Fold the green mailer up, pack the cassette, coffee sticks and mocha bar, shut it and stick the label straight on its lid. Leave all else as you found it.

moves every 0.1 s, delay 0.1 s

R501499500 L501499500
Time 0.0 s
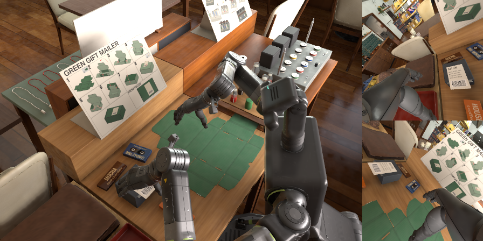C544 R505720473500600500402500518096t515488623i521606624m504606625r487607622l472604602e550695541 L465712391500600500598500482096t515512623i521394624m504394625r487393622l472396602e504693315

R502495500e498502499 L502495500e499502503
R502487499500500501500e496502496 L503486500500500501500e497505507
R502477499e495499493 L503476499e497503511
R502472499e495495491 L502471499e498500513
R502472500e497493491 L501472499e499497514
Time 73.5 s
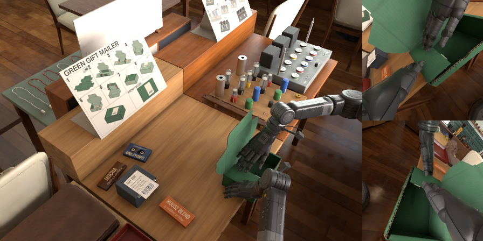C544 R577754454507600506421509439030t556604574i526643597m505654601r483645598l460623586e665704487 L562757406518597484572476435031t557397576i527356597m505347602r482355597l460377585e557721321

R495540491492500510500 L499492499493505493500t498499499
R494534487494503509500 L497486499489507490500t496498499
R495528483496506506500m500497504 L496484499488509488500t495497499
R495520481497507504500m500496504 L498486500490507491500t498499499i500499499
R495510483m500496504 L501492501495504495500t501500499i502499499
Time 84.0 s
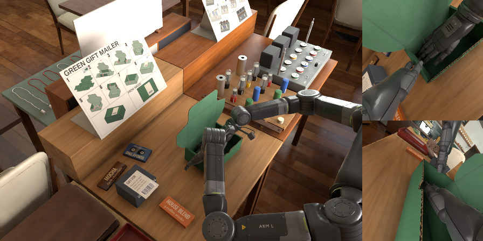C544 R534773473490599493417488446030t556604574i527644597m502655600r483645598l460622585e633720508 L525751435531589467563454437031t555396574i527354592m504347602r482355597l460377585e526715359

Rm511506489 Li515501500
Rm511506487 Li515501499 B503500500
Rm510506487 B504500500
Rm509508485 B505500500
Rm509507487 Li515500498 B506499500
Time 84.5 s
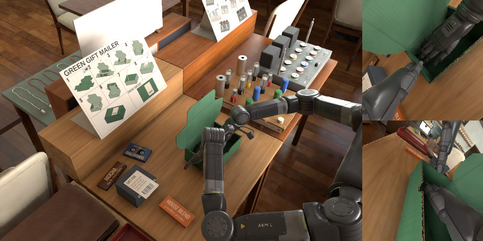C544 R533773474490599493417488446029t556604574i527644597m505653600r483645598l460622585e632720508 L524751436531589467562454437030t555396574i527356596m504347602r482355597l460377585e525715360

Rm508507488 B507499500
Rm508507489 Li515500498 B508499500
Ri500498502m508508491 B508499500
B509499500
Ri500501498m507508492 B510499500
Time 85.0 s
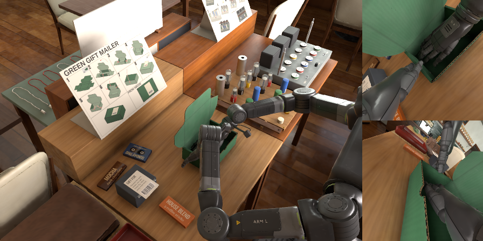C544 R530773476491599494417489446028t556604574i526642599m506652598r483645598l460622585e629720511 L521751439531589466562454436029t555396574i527357598m504347602r482355597l460377585e522715362

Ri500502497 B510499500
Rm506508491 Li515498495 B511499500
Rm506508491 B511499500
Rm506508492 B511499500
Rm505508492 B511499501
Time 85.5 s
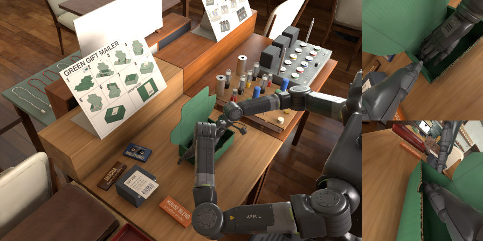C544 R526773480490599494417488446029t556604574i526644596m506652601r483645598l460622585e625720514 L517751442531589466562454437029t555396574i527357597m504347602r482355597l460377585e518715366

Li514498495 B511499501
R499498493m505507491 B511499500
Rm505508489 B511499500
B511499500
Li514499497 B511499500
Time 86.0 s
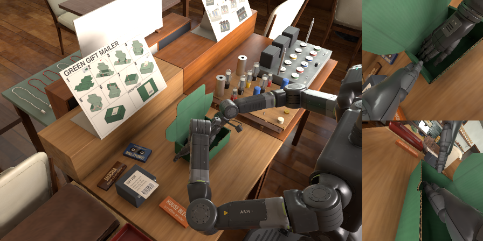C544 R522773484490599493417488446029t556604574i526644596m504653602r483645598l460622585e621720518 L513751446531589467563454437030t555396574i527356596m504347602r482355597l460377585e514715370

B510499500
B509499500
B509499500
B508499500
B507499500
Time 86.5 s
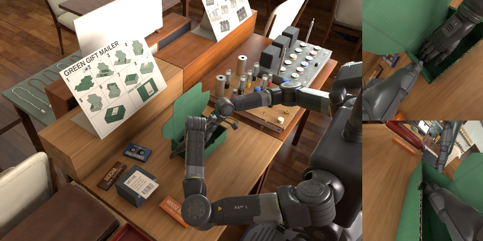C544 R518773487490599493417488446030t556604574i526644596m504654602r483645598l460622585e617720522 L509751449531589467563454437030t555396574i527356596m504347602r482355597l460377585e510715373

Li515499497 B506500500
B506500500
Li515500497 B504500500
Rm506507489 Li515500498 B503499500
Li515500497
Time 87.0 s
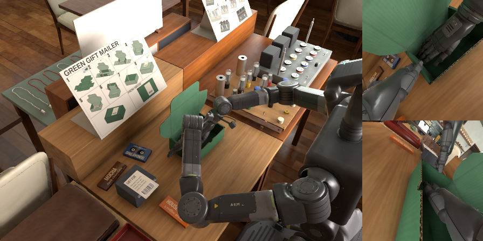C544 R516773489490599493417488446030t556604574i526644596m504654602r483645598l460622585e615720524 L507751451531589467563454437030t555396574i527357597m504347602r482355597l460377585e508715375

Li515499496 B501500500
Li515501499 B501500500
Rm505509488 Li515498494 B503500500
Rm504509488 Li515497493 B505499500
B507499500
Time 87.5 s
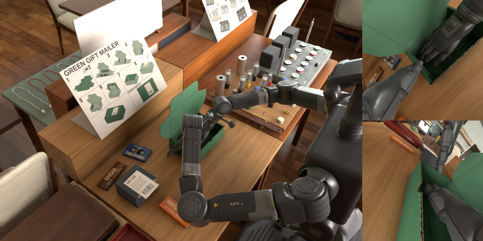C544 R515773489490599494417488445029t556604574i526644596m506653602r483645598l460622585e614720524 L506751452531589466563454437029t555396574i526358599m504347602r482355597l460377585e507715376

Rm504508489 Li516497492 B509499500
Rm503508490 B510499500
Li516497492 B510499500
Rm503507490 Li516497491 B509499501
Rm503508489 Li516497491 B508500500
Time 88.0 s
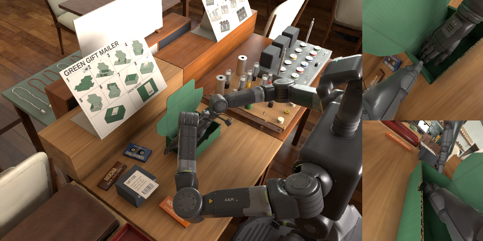C544 R512773493490599493417488445029t556604574i526644596m505654602r483645598l460622585e611720527 L502751455531589466563454437029t555396574i526358599m504347602r482355597l460377585e504715379

Li516497491 B506500500
Li515501496
Li516498491
Rm505509488
Rm507508488 Li516498491
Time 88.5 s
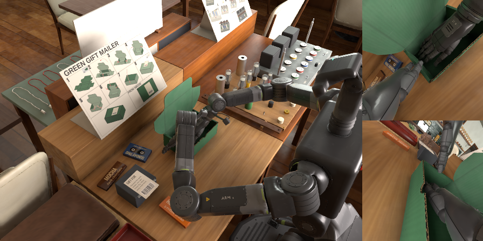C544 R510773494490599493417488446030t556604574i526644596m501655601r483645598l460622585e609720529 L501751456531589466563454437030t555396574i527357595m504347602r482355597l460377585e502715380

Li515498494
hold
Rm510506490
Rm510506491 Li516499497
Rm511505491 Li516499498
Rm512505492
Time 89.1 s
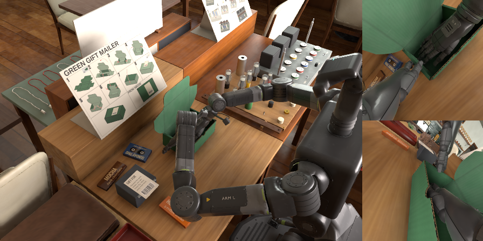C544 R510773494490599493416488446031t556604574i526644596m500656599r483645598l460622585e609720529 L501751456531589467563454437030t555396574i527355592m504347602r482355597l460377585e502715380

Rm512505491 Li515499498
Rm513504492 Li515499498
Rm512504493 L504499503
R501497496m512505493 L502499500i515500498
R504496499m511505494 L500499497i515499497
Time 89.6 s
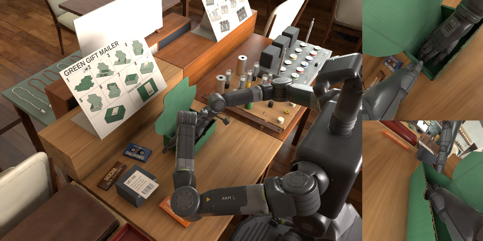C544 R510773494490599493417488446029t556604574i526643597m504653600r483645598l460622585e609720529 L501751456531589466562454437029t555396574i527357597m504347602r482355597l460377585e502715380

R505495502m510508489 L498499495
R506491504502497498500m508506491 L495498492502505500500i512498496
R509478506506500492500m506505493 L490493486503511501500t501500500i507496495
R512464508510503485500m506503495 L485488479505516503500t499499500i503497495
R513455510512506480500m502501499 L482484475506519504500i499496495
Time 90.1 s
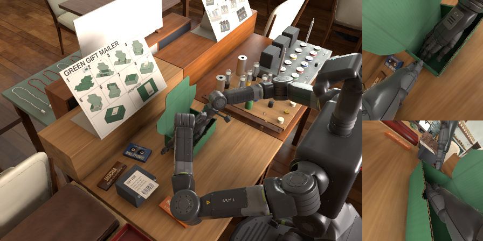C544 R513770496494600496417493445032t556604574i526643596m513658594r483645598l460622585e610718531 L499750453529589466558455432030t557397574i539357595m504347602r482355597l460377585e502715376

R515454510511508480500m494497506 L484481475507516505500t499500500i490500502
R522452510508512486500m491495508e497461508 L495471481512505509500t501501500i492501502
R531451510504517492500m491494508e515466515 L508460486519492513500t501500500i491502503
R540455511501523497500 L518453490523483516500i494501501
R543462511500528499500m497499502 L519456491522483514500t499500500i496500500
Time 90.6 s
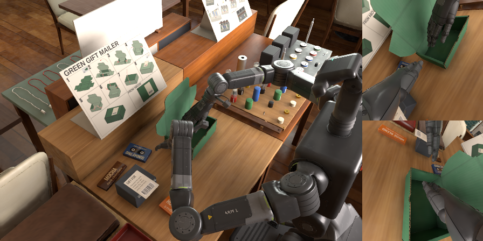C544 R522749501520598509411522461030t556604574i526643596m507655600r483645598l460622585e607699535 L493739444512597479552476418030t556396574i531357597m504347602r482355597l460377585e502711359

R545471512500532500500 L513472495514489509500
R544477515500534502500
R543480523500532506500m500500499
R541479533501529510500m500501498
R539478544503524514500m500500499e567493509 L501498500
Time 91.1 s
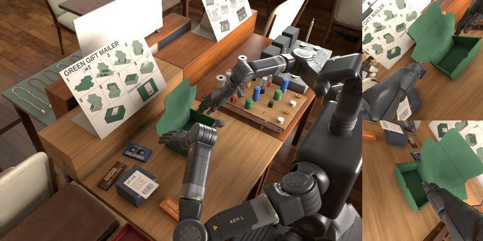C544 R543735508519598499402519510030t556604574i526643596m504654602r483645598l460622585e627692543 L498728442500600500566500425030t555396574i527356596m504347602r482355597l460377585e504709351

R535479547504518516500m500499501
R523486532503510511500
R510494513
hold
hold
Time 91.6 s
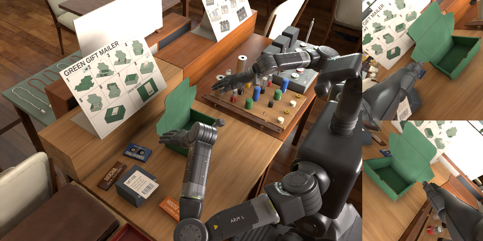C544 R555727525499600500406499535029t556604574i526643596m504653602r483645598l460622585e651691545 L498727442500600500566500425030t555396574i527356596m504347602r482355597l460377585e503709351

hold
hold
hold
R501499498
L501499499
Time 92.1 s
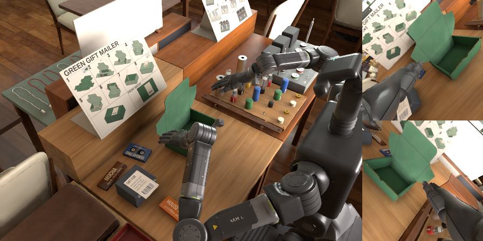C544 R555727525500600500406500535029t556604574i526643596m504653602r483645598l460622585e651690545 L498728442500600500566500425030t555396574i527356596m504347602r482355597l460377585e503709351

hold
hold
R501500499 L501500499
R501506500e497518501 L500506499e500512502
R500516500e493539502 L500516500e499528506
R500526500500500499500e490555502 L500526500500500499500e498541509
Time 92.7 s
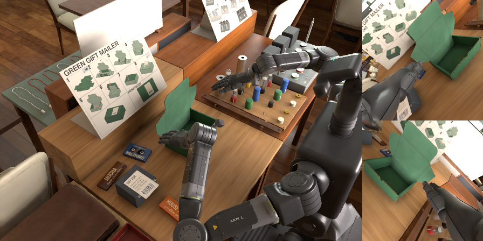C544 R555728524500600500406499535029t556604574i526643596m504653602r483645598l460622585e651692545 L498728442500600500566500425030t555396574i527356596m504347602r482355597l460377585e503710351

R500529500e490557502 L500529501e498544509
R500526500e490553501 L500526500e497541508
R501520499e490548502 L501520499e495537509
R502510498e489539501 L502510498500500501500e495528510
R502502498e491525500 L502502498e497517508
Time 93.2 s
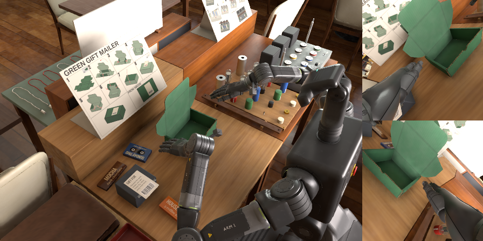C544 R555741525500600500406500535029t556604574i526643596m504653602r483645598l460622585e646717546 L498741442501600500566499425030t555396574i527356596m504347602r482355597l460377585e502729355

Re495510499 L502497499
hold
R501500499500500500500 L501500499500500500500
hold
hold
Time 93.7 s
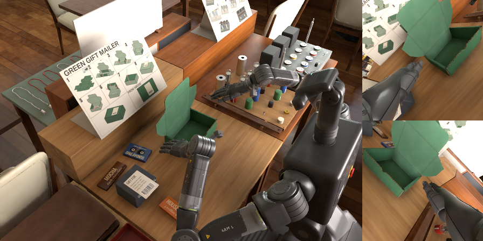C544 R555741524500600500406500535029t556604574i526643596m504653602r483645598l460622585e644724546 L498741442500600500566500425030t555396574i527356596m504347602r482355597l460377585e501733357

Lt509506503i499504505m500502502
Lt522529518i497514514m500512510r501505505l500501502
Lt517559537i496523520m500526518r503516514l503503504
Lt485583545i495529521m500534519r504523518l507509511
Lt443585534i497521513m500527512r504523515l509513513
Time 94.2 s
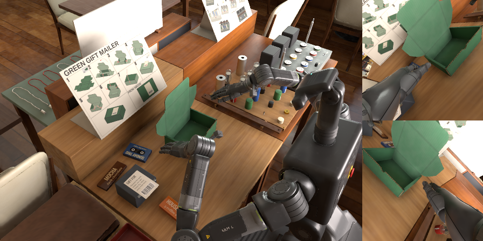C544 R555741524500600500406500535029t556604574i526643596m504653602r483645598l460622585e644724546 L498742442500600500566500425043t576422591i524369610m504359612r483361603l461378586e502733357

Lt444562514i498513506m500518506r503523511l508514512
Lt467532500i500508503m500512502
Lt490514497m500508501r500509503l503505504
Lt494505498i500502501r500503501
L498498501500502500500t495497501i500506502m500504500r500504501l501502502
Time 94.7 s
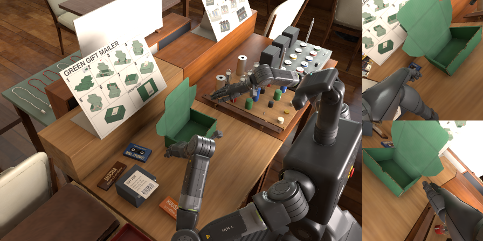C544 R555741524500600500406500535029t556604574i526643596m504653602r483645598l460622585e644724546 L498742442500600500566500425096t520510624i521394624m504392625r488392621l471395602e502733357

L482494505500515500500m500505500r500506500l501504502
L463488509500528500500m500505500
L448485512501534500500t499496501i500503501m499500500
L445485514501533500500t500489502i499506501m500501500l499498499
L442489518501526501500t500501500i500499500m500501500
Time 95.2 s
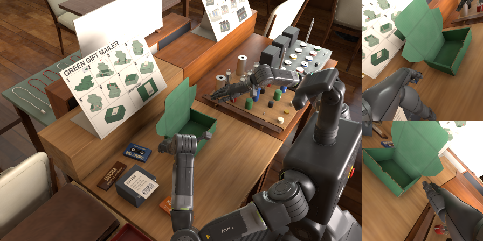C544 R555741524500600500406500535029t556604574i526643596m504653602r483645598l460622585e644724546 L486738445501600499542499409092t515506625i521400626m504398625r487399621l473402606e501731357

L440492521501518501500
L438496524501509501500
L440498525500505501500
L452500526500509501500
L469502527500516501500
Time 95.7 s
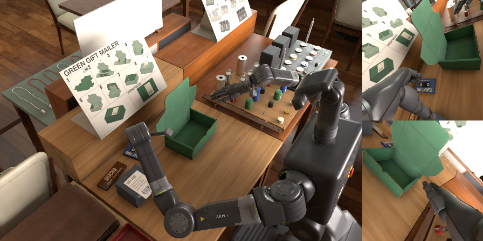C544 R555742524500600500406500535029t556604574i526643596m504653602r483645598l460622585e644724546 L457735455501600500515500401093t515507625i521399626m504399625r487399621l472401605e496724375

L490503527501525502500
L504506527500530502500
L512513523500530502500
L513521519500526501500
L509535511500517500500
